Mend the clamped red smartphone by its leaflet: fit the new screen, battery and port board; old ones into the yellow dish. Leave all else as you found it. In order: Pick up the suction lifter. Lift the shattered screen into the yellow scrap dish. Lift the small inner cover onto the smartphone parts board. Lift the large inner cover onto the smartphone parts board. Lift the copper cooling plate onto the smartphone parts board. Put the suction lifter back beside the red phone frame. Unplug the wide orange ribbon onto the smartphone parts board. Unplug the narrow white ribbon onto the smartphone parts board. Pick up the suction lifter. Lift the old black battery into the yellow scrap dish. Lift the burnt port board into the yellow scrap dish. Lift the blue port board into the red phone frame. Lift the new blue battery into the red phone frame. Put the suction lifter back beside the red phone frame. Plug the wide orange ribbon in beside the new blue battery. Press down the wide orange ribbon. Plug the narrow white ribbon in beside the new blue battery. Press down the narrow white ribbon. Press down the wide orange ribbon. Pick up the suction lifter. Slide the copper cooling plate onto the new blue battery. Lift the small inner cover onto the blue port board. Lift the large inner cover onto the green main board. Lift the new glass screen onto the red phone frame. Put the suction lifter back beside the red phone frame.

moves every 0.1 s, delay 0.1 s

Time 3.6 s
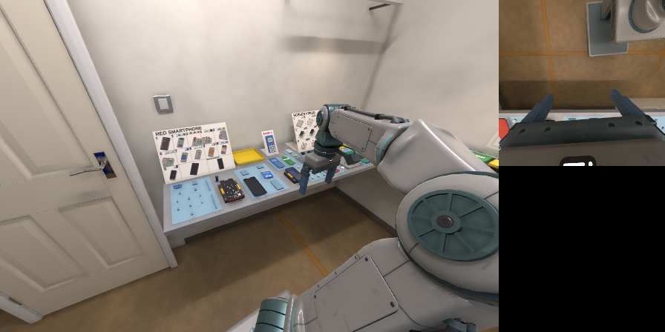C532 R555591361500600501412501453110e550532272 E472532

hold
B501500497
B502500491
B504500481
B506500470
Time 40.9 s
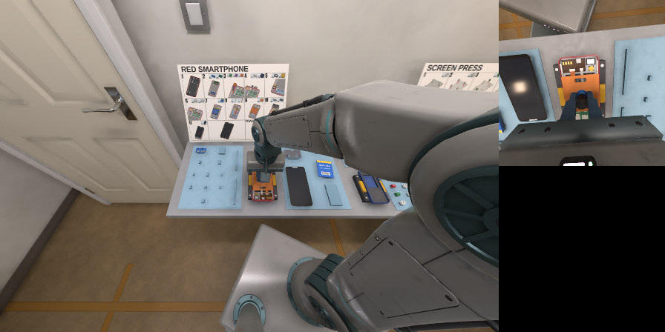C555 R511629326500600500400500501019e539519260 E526555

R504495499
R510491498
R525491496
R539495494
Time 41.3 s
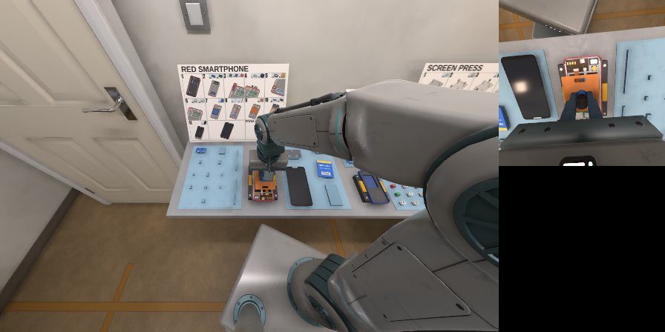C555 R514627326499600500400499501019e541519259 E526555

R550498492
R555500490
R557500490
R558500491
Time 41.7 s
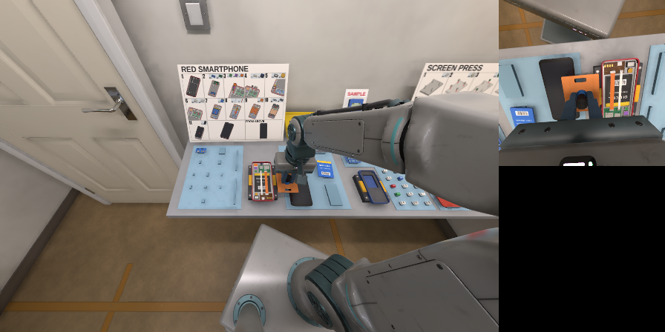C555 R535626322499600500400499501019e548518251 E526555

R558500491
R557500491e511501490
R556502491
R552505492
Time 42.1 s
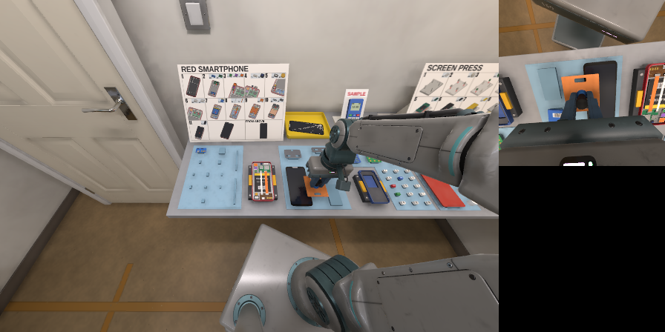C555 R559626318499600500400499501019e552518246 E526555

R542511494
R530517496
R516520498
R506518499
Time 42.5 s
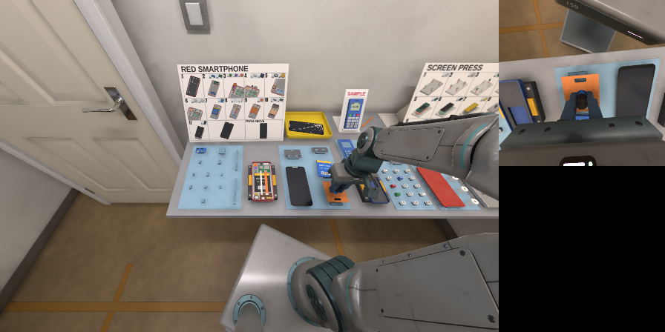C555 R574632315499600500400499501019e553518249 E526555

R501512500
R501507501
R500505500
R500504500
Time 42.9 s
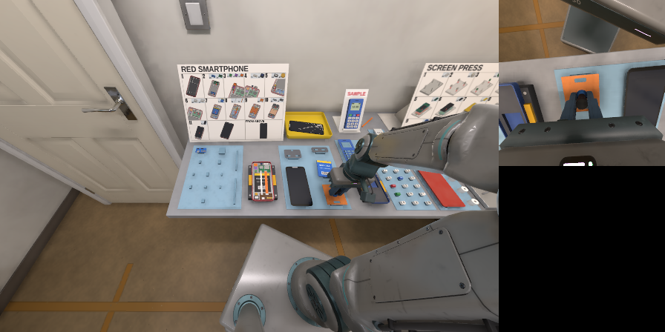C555 R575636315500600500400500501019e551518255 E526555

R500504500500500504500
R500504500500500508500
R500504501500499511500
R500504501500499511500
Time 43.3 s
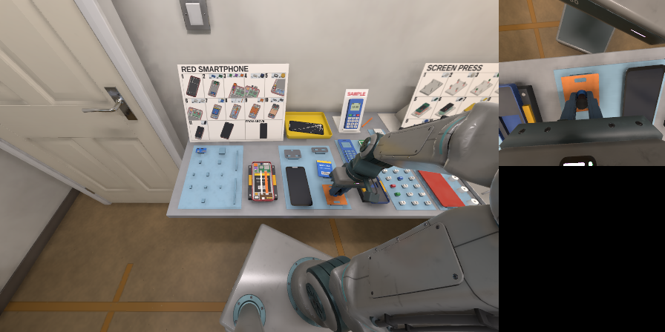C555 R575636315493600501400493501019e551518256 E526555

R500504500500500511500
R499503500500500510500
R500501500500500506500
R499498500499500501500
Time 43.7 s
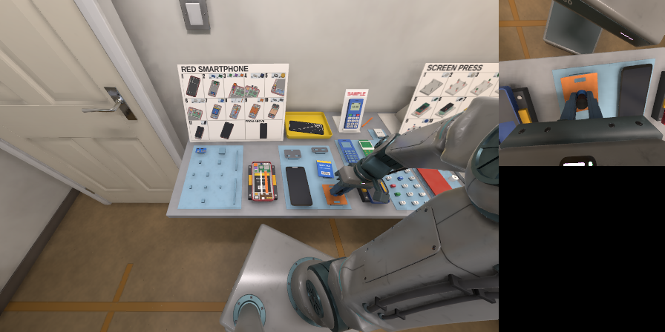C555 R575636315478598501402478500019e551519261 E526555

R499495499499500492500
R499492499500500486500
R499493500501500489500
hold
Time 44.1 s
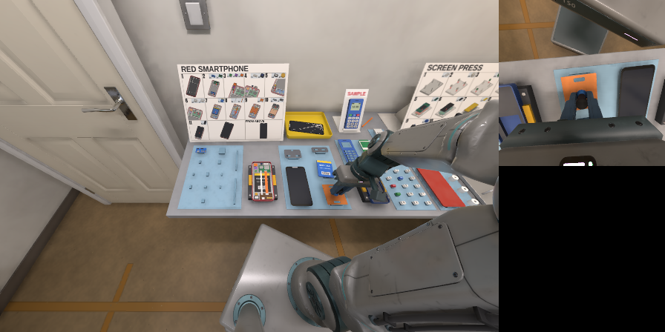C555 R575633315490600500400490500019e551518256 E526555

R501500501
hold
R500499499
R499495500
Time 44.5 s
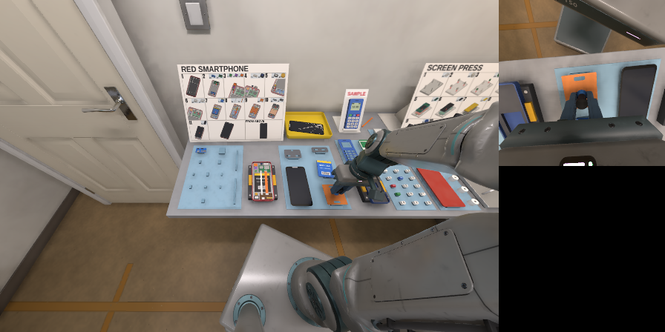C555 R575633315491600500400491500019e552518254 E526555

R496490502
R487485508
R476483515500500499500
R465488521
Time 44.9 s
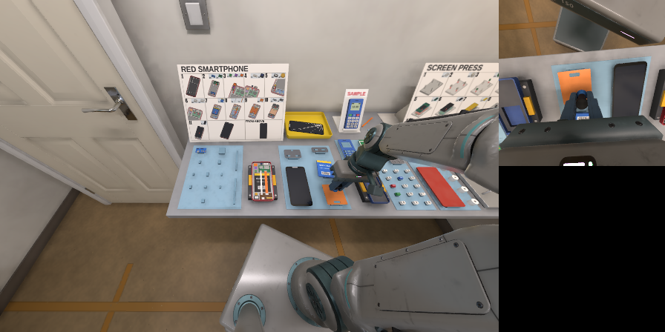C555 R571628317492600500400492500019e552518251 E526555

R458494525500500499500
R454498527500500499500
R453499527500500499500
R454500527500500499500
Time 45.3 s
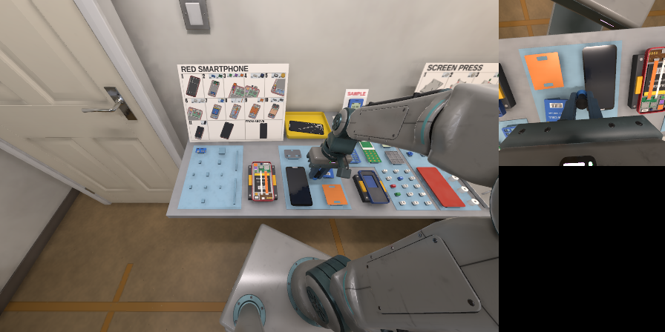C555 R554626328494600500400494501019e549518254 E526555

R454500527500500499500
R454500527501500499500
R454500527501500499500e477506523
R454500527500500499500
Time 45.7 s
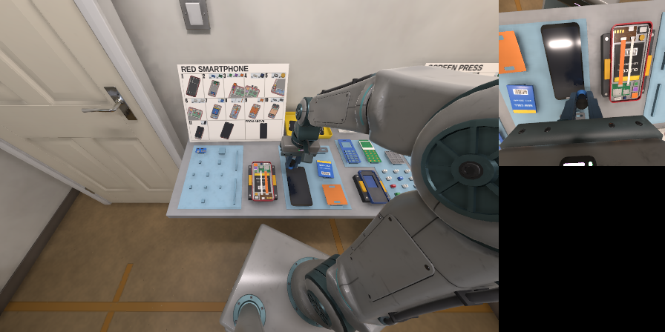C555 R535626339496600500400496501019e542519264 E526555

R453500527500500499500
R454501527501500499500
R455503526501500499500
R458508525500500499500
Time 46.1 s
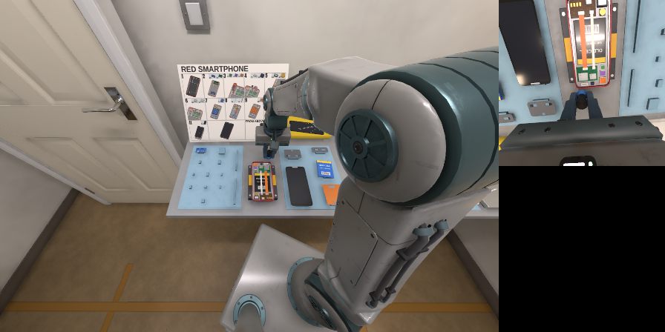C555 R515626351498600500400498501019e532523274 E526555

R463513522500500499500
R475519516
R485523509
R494521504501500500500
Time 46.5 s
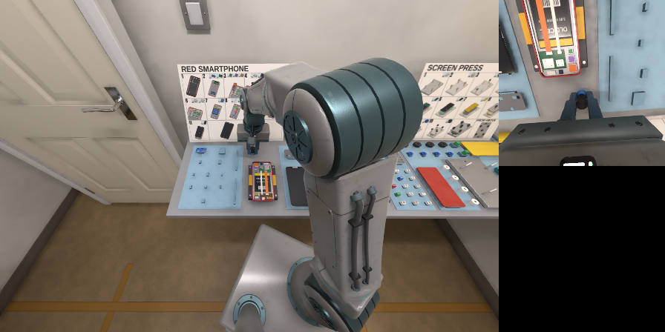C555 R502632359500600500400500501019e522529284 E526555

R499517501
R500510500
R501506499500500500517
hold
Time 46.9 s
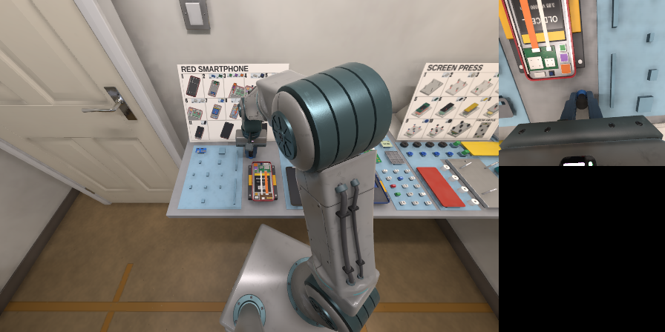C555 R501639360500600501400500501019e519532288 E526555

hold
R500500500
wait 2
R500494500
R500487500
R502476497
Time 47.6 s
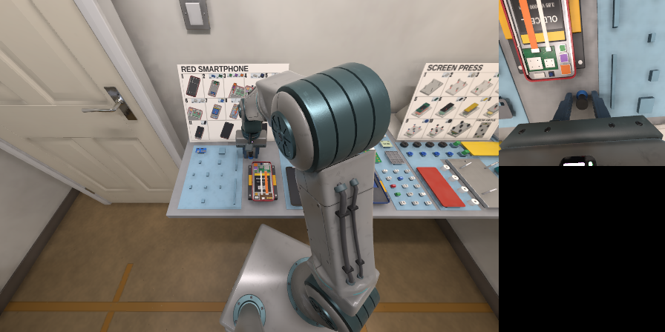C555 R501638360500600501400500501036e520532288 E526555

R504470492500500500476e507489482
R510476476
R516489460
R521497451
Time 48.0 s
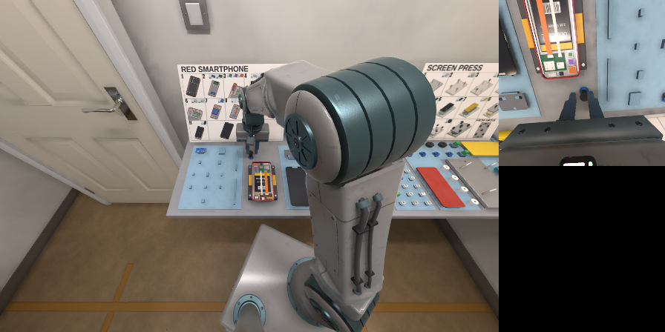C555 R503629355500600501400500501012e523527280 E526555

R521499451
R518500456
R516500463
R512502471
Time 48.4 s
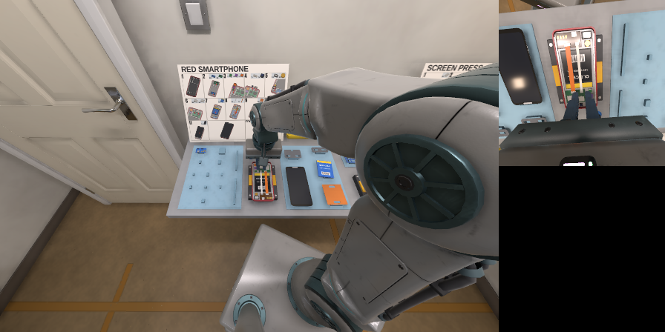C555 R511628336499600501400499501012e534520265 E526555

R509505478
R505507488
R502506495
R500504499
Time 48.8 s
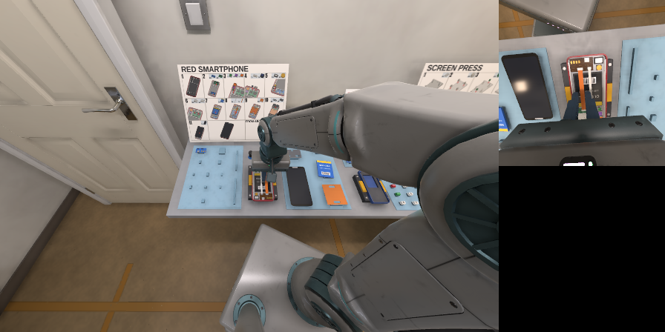C555 R515630326500600501400500501012e540519259 E526555

hold
hold
hold
R500504501
R500507501
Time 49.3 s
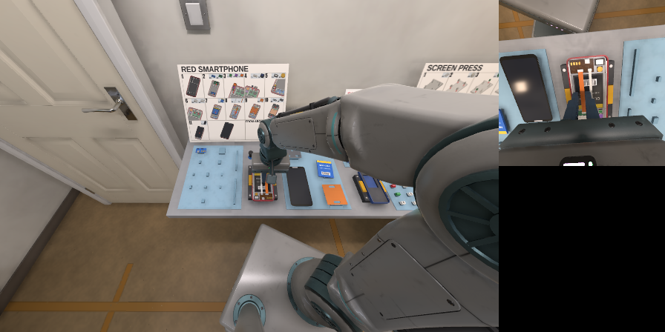C555 R515631326500600501400500501012e540519259 E526555

R500507500
R500505499
R500504500
R500504500
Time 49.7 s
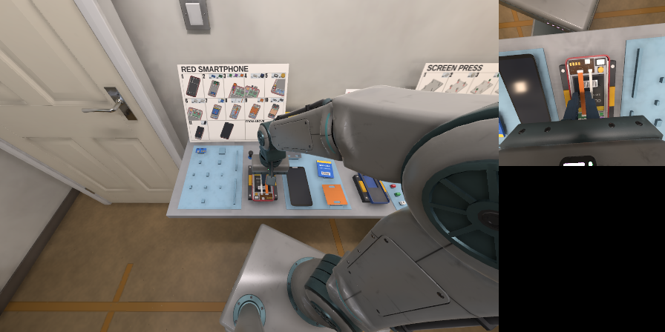C555 R515633326500600501400500501012e538519261 E526555

hold
R500503500500500500496
hold
hold
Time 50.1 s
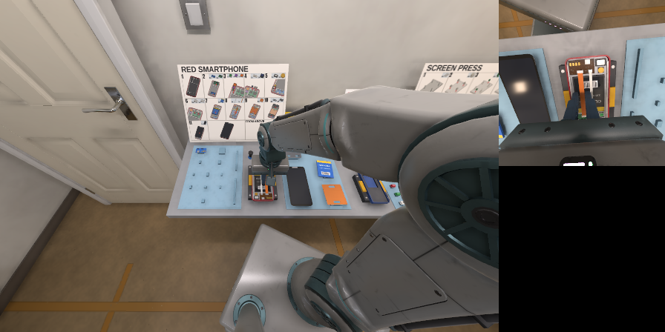C555 R515633326499600501400499501009e538519261 E526555

hold
hold
R501503500500499500497
R501503500500497500500
R501503500500496500500
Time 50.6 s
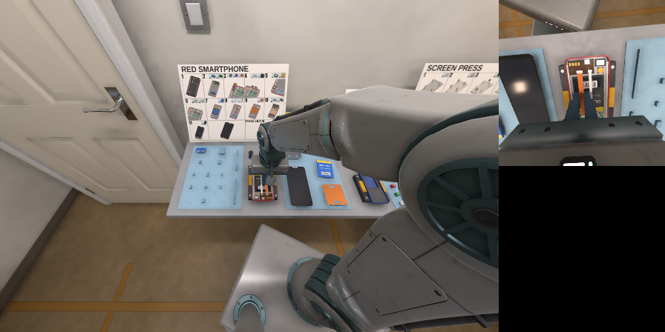C555 R515633326500600500400500500008e538519261 E526555

R501503501500497500500
R501501501500498500500
R501499501
R500495500500502500500
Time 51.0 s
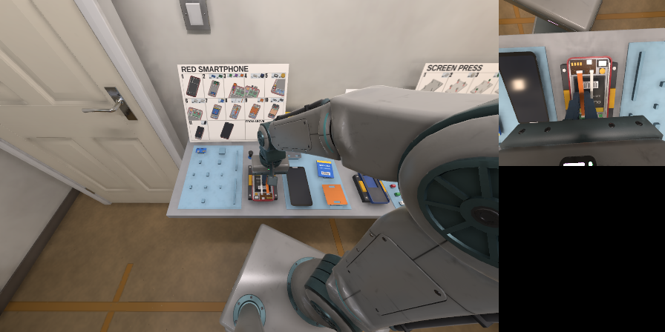C555 R515633326500600500400500496008e538519261 E526555

R500491500500504500500
hold
R500498500
hold
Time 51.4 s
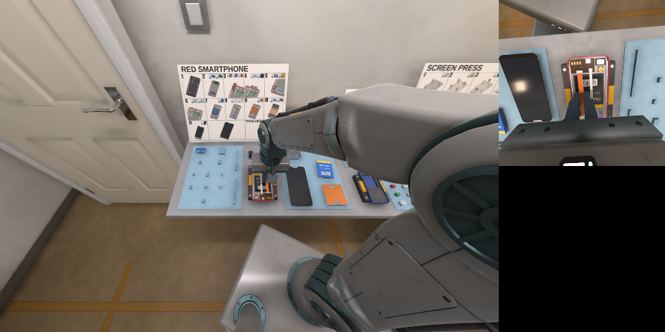C555 R515631326500600500400500499008e539519260 E526555

hold
R497495502
R491491505
R478492512
R465497519
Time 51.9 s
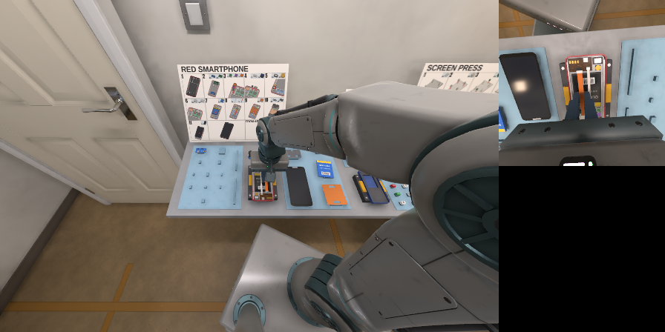C555 R513629327500600500400500499008e539519260 E526555

R455500525
R451500527501501500500
R450501527e464514524
R453505526e464516523
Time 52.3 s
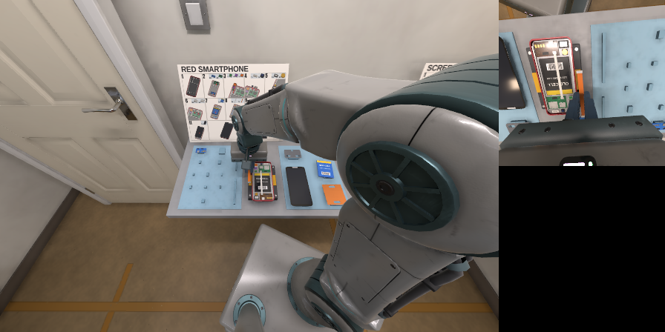C555 R496628336500600501400500500008e528522269 E526555

R463512521
R475519514500501501500
R488520507
R496518503
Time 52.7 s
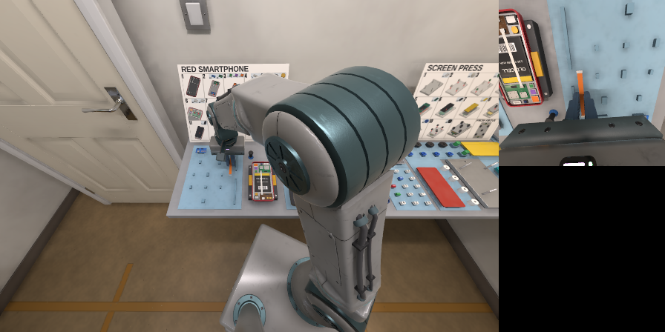C555 R480633345500600501400500501008e516529278 E526555

R500511500
R500506500500500500509
hold
R501501500
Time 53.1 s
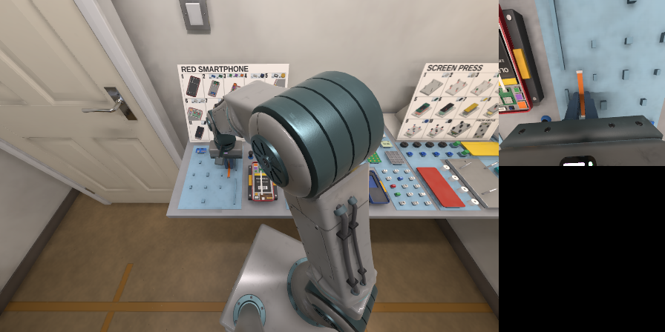C555 R479638346500600501400500501017e513531281 E526555

hold
hold
hold
R500495500
R501489499500500500493
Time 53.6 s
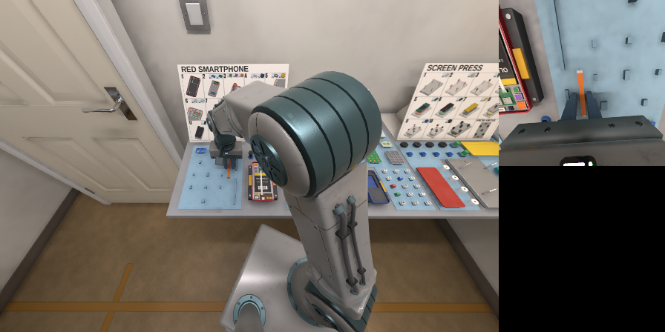C555 R479639346500600501400500501017e513531281 E526555

R506480496
R514476491
R527480483
R538489476
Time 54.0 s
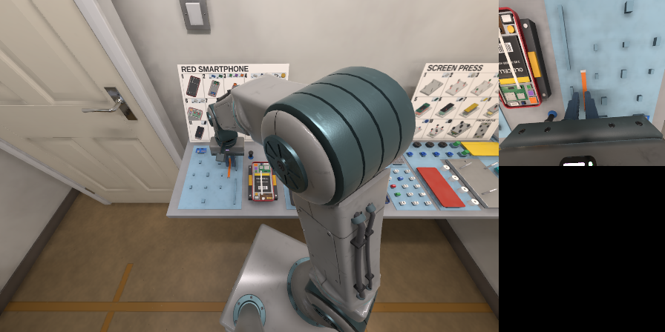C555 R482631344500600501400500501010e518528277 E526555

R542495473
R541498474
R536500476
R531500480
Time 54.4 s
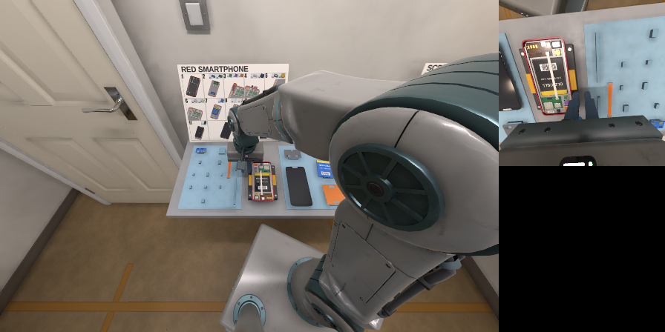C555 R498628334499600501400499501010e530521267 E526555

R525501484
R519503488
R511505493
R505505497
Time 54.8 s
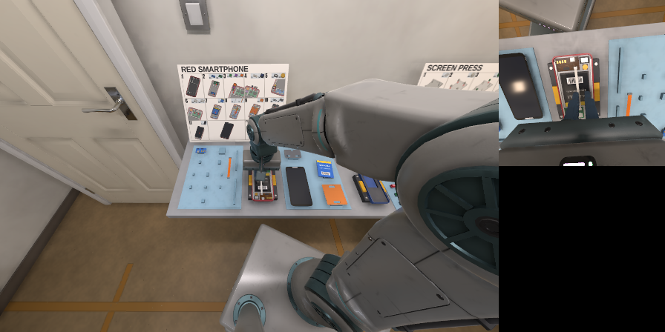C555 R509629327499600501400499501010e538519260 E526555

R501504500
hold
hold
hold
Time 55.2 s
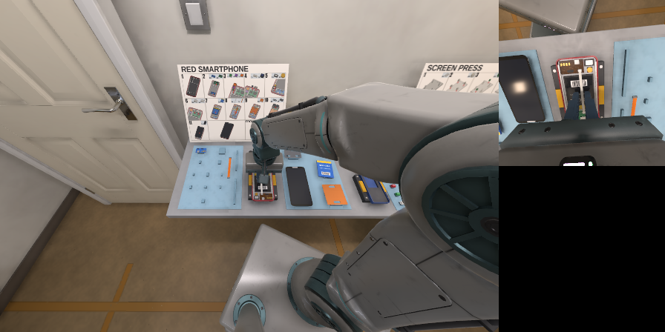C555 R510631326500600501400500501010e538519261 E526555

R500503500
R500507500
R500508500
R500505500
R500503500
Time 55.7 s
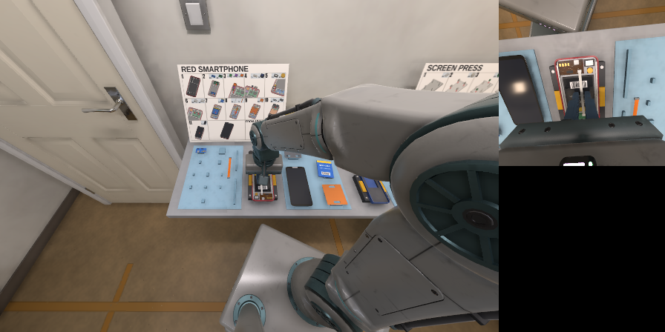C555 R510633326500600500400500501010e537519262 E526555

R500503500
hold
R500503500500500500496
hold
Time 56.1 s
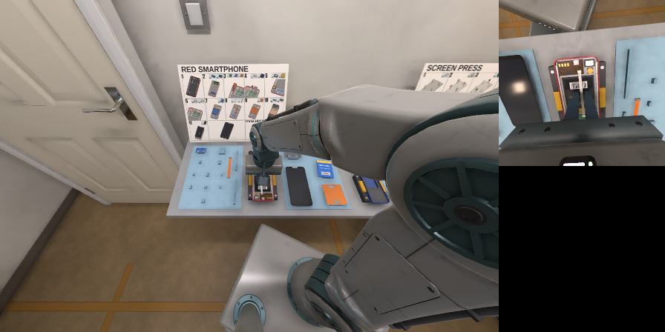C555 R510633326500600501400500501008e536520262 E526555

hold
hold
R500503500500499500500
R500503500500498500500
R500503500500497500500
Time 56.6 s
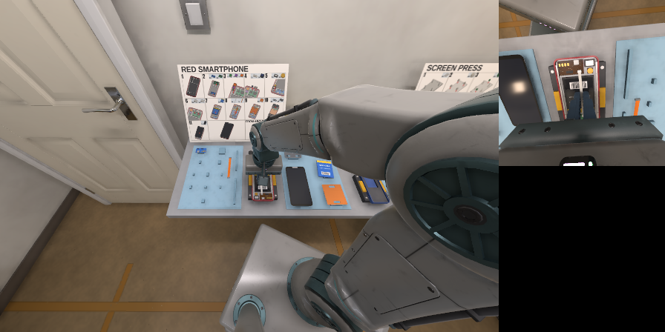C555 R510633326500600501400500500005e536520262 E526555

R500503500500496500500
R500502500
R500500500500498500500
R500497500500500500500
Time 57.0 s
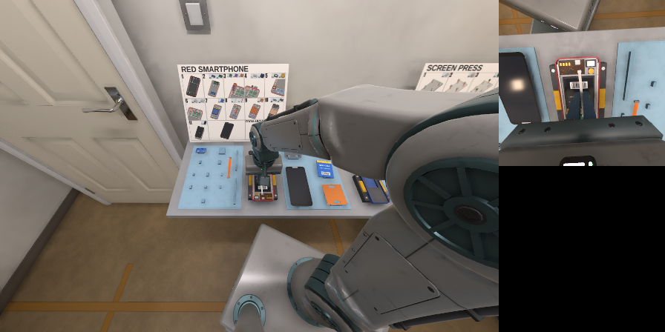C555 R510633326500600500400500497005e536520262 E526555

R500493500500502500500
R501492500500503500500
hold
R500499500
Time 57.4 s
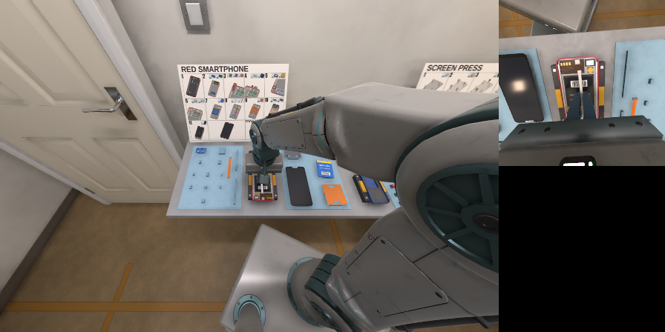C555 R510631326500600500400500499005e537519261 E526555

hold
hold
R497496499
R493493498
R482493495
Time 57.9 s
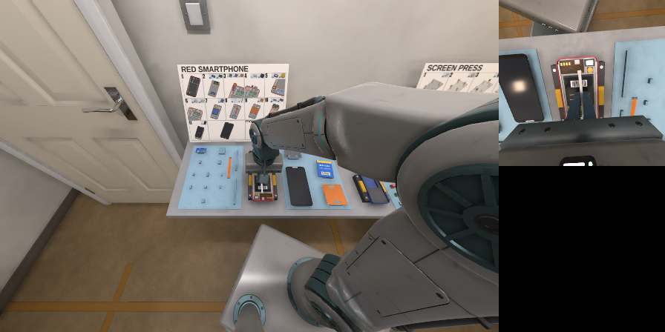C555 R510631326500600500400500499005e538519261 E526555

R470497492500501500500
R459499490
R454500489
R455503489501501501500
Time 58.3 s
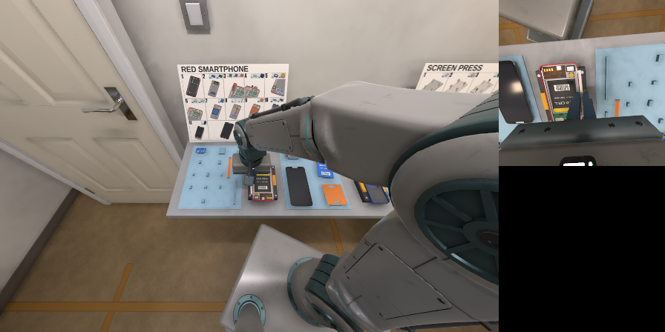C555 R498629323500600500400500500005e535520261 E526555

R460507489
R470513492e479505505
R481518495
R490518498500500500500
